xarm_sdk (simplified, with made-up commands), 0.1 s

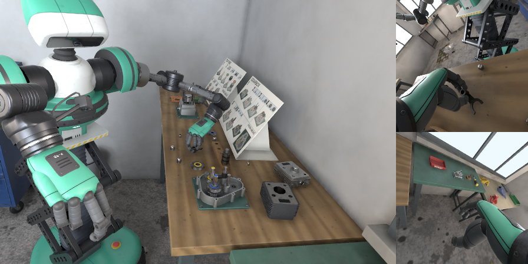R 578 -299 223, -1 1 -100, 100 7 -1, 58, tips 15 10 125, 24 83 125, 6 84 126, -10 40 66, -22 39 59. L 376 330 35, -1 -1 -100, 29 96 -1, 12, tips 15 -33 124, 24 -60 126, 6 -61 125, -9 -40 62, -21 -40 56. Base. Camera 911 -485 574, -49 76 -43, 81 58 10
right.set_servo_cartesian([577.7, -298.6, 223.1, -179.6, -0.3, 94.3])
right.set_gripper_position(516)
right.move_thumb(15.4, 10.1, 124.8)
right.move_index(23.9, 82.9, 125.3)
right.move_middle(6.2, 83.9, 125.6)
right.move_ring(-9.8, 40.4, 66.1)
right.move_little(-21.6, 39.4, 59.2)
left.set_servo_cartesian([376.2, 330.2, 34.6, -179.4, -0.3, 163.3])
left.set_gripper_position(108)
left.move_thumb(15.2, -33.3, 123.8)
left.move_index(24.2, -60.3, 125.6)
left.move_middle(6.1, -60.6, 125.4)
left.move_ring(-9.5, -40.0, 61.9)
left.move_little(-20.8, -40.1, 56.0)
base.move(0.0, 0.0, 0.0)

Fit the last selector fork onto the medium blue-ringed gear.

right.set_servo_cartesian([577.7, -298.8, 223.1, -179.6, -0.3, 94.3])
right.set_gripper_position(518)
right.move_thumb(15.3, 10.3, 124.8)
right.move_index(23.9, 83.1, 125.3)
right.move_middle(6.2, 83.8, 125.6)
right.move_ring(-9.9, 40.1, 65.7)
right.move_little(-21.5, 39.4, 59.3)
left.set_servo_cartesian([383.4, 325.1, 54.0, -179.5, -0.4, 171.5])
left.set_gripper_position(0)
left.move_thumb(16.2, -45.3, 120.9)
left.move_index(22.9, -54.0, 123.7)
left.move_middle(5.8, -55.3, 123.0)
left.move_ring(-9.5, -40.0, 60.1)
left.move_little(-20.8, -39.8, 54.7)
base.move(0.0, 0.2, 0.0)
